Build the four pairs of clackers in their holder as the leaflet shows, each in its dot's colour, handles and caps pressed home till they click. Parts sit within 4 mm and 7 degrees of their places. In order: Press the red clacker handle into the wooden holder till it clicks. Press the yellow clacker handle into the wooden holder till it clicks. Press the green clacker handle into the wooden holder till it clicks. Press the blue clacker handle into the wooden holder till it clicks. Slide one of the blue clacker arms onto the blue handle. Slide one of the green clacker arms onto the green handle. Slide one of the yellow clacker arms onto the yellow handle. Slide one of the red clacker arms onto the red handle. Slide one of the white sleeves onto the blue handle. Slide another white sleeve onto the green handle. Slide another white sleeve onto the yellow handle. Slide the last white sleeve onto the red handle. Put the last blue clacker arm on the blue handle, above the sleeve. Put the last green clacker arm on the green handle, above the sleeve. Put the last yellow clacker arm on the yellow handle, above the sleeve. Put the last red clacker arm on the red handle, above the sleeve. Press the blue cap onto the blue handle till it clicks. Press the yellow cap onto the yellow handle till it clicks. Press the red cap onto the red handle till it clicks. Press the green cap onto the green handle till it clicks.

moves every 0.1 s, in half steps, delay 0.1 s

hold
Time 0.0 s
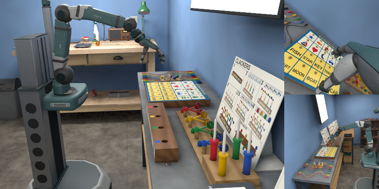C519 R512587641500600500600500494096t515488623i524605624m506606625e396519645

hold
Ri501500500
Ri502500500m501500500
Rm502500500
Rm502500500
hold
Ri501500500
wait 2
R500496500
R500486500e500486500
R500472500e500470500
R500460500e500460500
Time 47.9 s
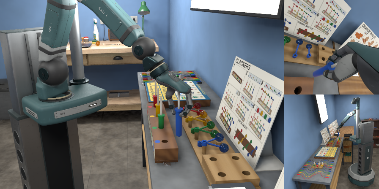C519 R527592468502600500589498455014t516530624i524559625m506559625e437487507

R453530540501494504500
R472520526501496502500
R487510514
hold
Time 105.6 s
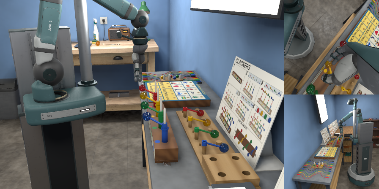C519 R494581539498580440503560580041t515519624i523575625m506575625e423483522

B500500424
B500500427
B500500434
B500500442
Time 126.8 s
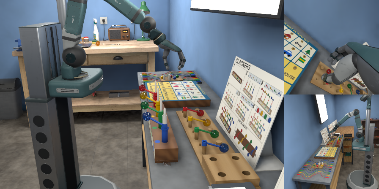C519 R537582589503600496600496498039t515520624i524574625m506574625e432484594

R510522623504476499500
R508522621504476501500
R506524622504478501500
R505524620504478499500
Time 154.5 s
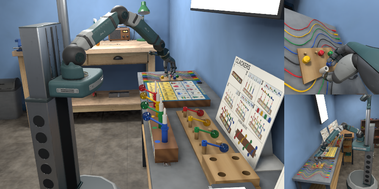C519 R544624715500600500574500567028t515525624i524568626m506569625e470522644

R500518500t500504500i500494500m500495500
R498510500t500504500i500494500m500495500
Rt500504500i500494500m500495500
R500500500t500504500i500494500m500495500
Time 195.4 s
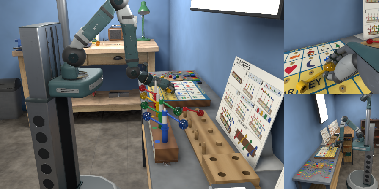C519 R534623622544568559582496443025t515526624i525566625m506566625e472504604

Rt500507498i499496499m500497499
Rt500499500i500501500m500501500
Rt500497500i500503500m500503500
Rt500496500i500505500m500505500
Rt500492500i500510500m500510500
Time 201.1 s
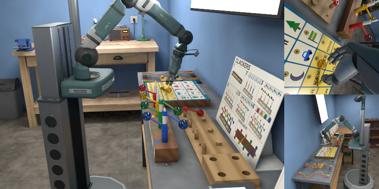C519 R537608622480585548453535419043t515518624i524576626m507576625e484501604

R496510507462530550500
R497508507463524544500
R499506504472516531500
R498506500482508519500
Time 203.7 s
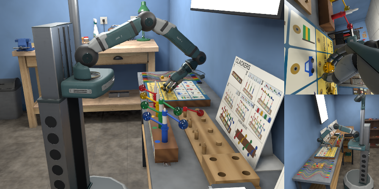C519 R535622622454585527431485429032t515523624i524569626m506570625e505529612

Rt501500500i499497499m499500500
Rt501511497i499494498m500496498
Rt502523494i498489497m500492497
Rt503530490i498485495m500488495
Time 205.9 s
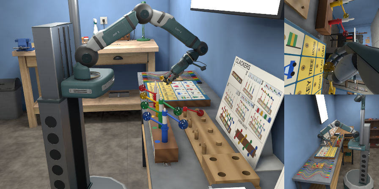C519 R534608616451577540436500423026t515525624i524566626m506566625e501520606

R498482412563476497500
R497482408565474495500
R498482406564472491500
R500482403563472487500
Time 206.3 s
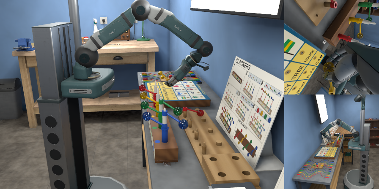C519 R534603597444554562451539422026t515526624i524566626m506566625e499515592

R500480403560470486500
R499480402559468482500
R499480402559466480500
R501480401557464478500
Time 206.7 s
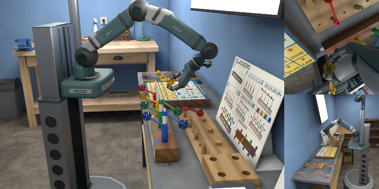C519 R533598575434531568474575440026t515526624i524566626m506566625e497515577

R502482403554462477500
R500484405551460474500
R500484412547460474500
R500488422542462476500
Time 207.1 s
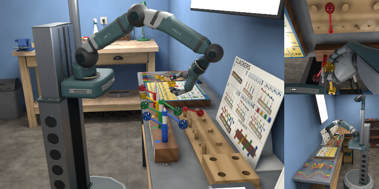C519 R533594554420520557502596470026t515526624i524566626m506566625e496519564

R500492440532468480500
R500494463522478487500
R500496482513488493500
hold
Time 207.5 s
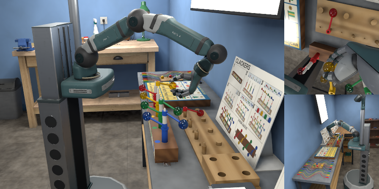C519 R532592542413519545518598493026t515526624i524566626m506566625e496524557

hold
R500500502500500500500
hold
R500502502
R499504502498502500500
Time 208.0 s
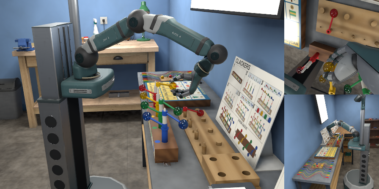C519 R532592541412519544519598495026t515526624i524566626m506566625e497525557

R499508502
R499508502499502502500
R500506500
R500504500500500500500
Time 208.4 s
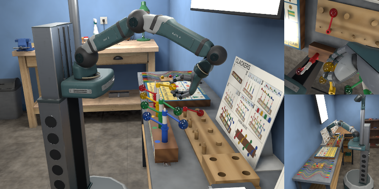C519 R532593542413519545518598494026t515526624i524566626m506566625e497525557

hold
hold
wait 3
R500502500
R500506500
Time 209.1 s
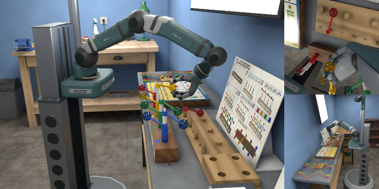C519 R532594542413519545518598494026t515526624i524566626m506566625e497525557

R500510500
R500512500
R500512500t502527491
R500512500
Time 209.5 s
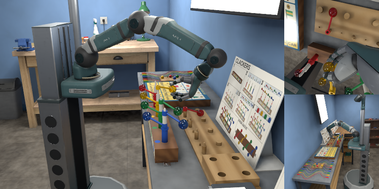C519 R532596542413519545518598494026t515526624i524566626m506566625e497526557

R500512500
R500510500
R500510500
R500512500
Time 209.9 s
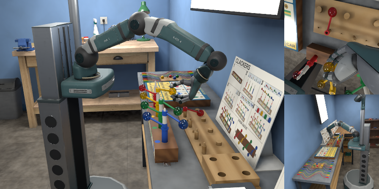C519 R532599542413519545518598494026t514526624i524566626m506566625e498527556

R500512500
R500510500
hold
hold
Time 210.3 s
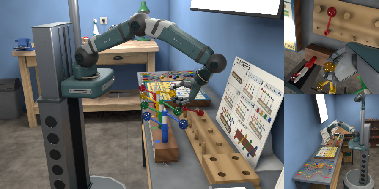C519 R532601542413519545518598494026t514526624i524566626m506566625e498528556

hold
R499506496498502500500t502524492i498485495m500489496
R498512492496506501500t502518495i499488497m500492498
R502510481492514502500t501514497i499491498m500494499
R505504470488520503500t500511497i499492498m500496499
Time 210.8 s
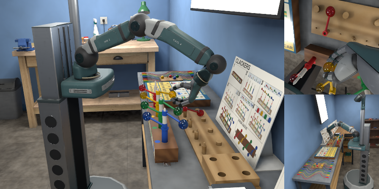C519 R532602541413519546518598492026t515525624i524566626m506566625e498529556

R505500462486524503500t499509498i499493498m500497499
R503500458484526502500t499508499i499494499
R498500457484528504500t499507499m500498499
R492498459484530504500t499506499i499495499
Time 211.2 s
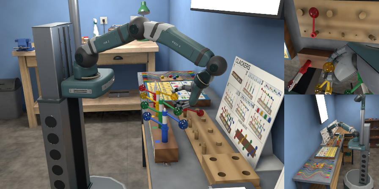C519 R534603534422523558513597479027t515524624i525566626m506567625e497532551

R489498462484530504500
R486498466484528504500
R485500473488524503500t500505499i499496499
R488500482490518502500
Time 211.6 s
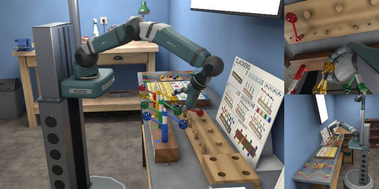C519 R532603526435528571504594466028t514524624i525566626m506567625e494531546

R494500491
Rm501498499
Rt501505499
R501500504500500500500
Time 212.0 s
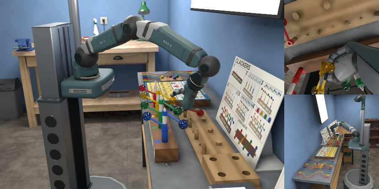C519 R531603523441530575500593462028t514523624i525566626m506567625e492530545

Rt501504500i499498500m500499500
Rt500501500i500499500
Rt500499500i500501500m500501500
Rt500497500i500503500m500503500
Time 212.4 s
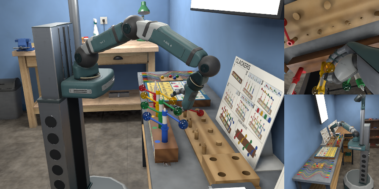C519 R531603523441530575500593462029t514523624i524566626m507567626e492530545

Rt500495500i500505500m500506500
Rt501484500i500519499m500517500
Rt501486500i500518499m500517500
Ri499514499m500512500
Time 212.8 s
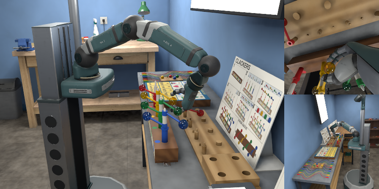C519 R531603524441530575500593462042t514517625i525573626m507575626e492530545

Ri499505500
hold
R501500498
R506498492
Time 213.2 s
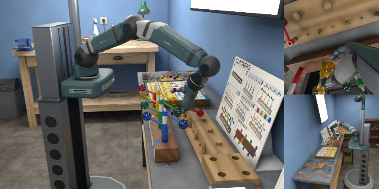C519 R531603524441530575500593462065t515507624i524587626m507586626e492530545

R513494485
R518490481498502499500t500501500
R524488488495502495500
R529488512487498487500
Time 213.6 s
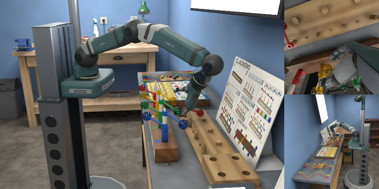C519 R534601520442532575500592461065t515507624i524587626m507586626e493533544

R538488538478494474500
R546492563468492460500
R553502578464490451500
R557514583464488445500
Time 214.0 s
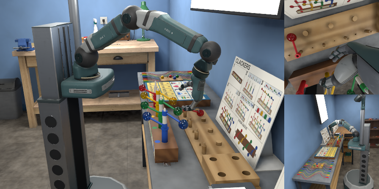C519 R543601529448557564522581446064t515507624i524587626m507586626e491521553

R558524581465486440500
R557532577469484437500
R554538572473484439500
R548542565476486442500
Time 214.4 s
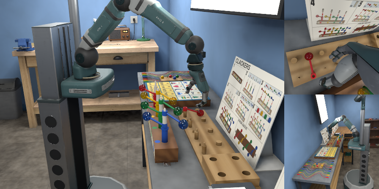C519 R556608545473587542557549435064t515507624i524587626m507586626e483503569

R542542556482488449500
R530534540487492462500
R518522525492494475500
R507512513
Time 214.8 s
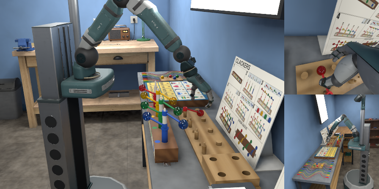C519 R565616555500595530574520436064t515507624i524587626m507586626e481500575

R501504506499500496500
hold
hold
R500508500t500505500i500496500m500495500
R500516498
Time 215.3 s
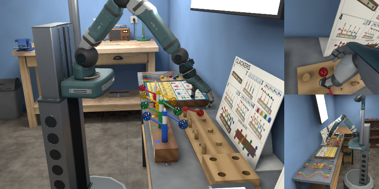C519 R565617556503596529575517436064t515507624i524587626m507586626e481500576

R501528498m500495500
R501538498t500504500i500496500m500495500
R500542500t500504500i500496500m500494500
R500542502t500504500i500496500m500494500
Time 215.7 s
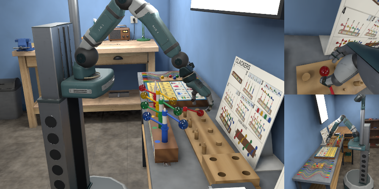C519 R566622556503596529575517436054t515512624i524583626m507581626e484502575

R499532504t500504500i500495500m500494500
R500520502t500504500i500495500m500494500
R499510502t500504500i500494500m500494500
R500504500t500504500i500494500m500494500
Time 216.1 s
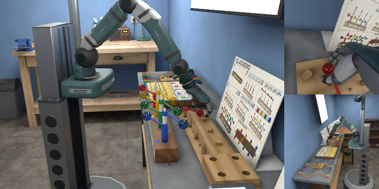C519 R566629556503596529575517436043t515517624i524577626m507573626e488506574

R500500500t500504500i500494500m500494500
Rt500504500i500494500m500494500
Rt500505500i500494500m500494500
Rt500500499i500494500m500499499
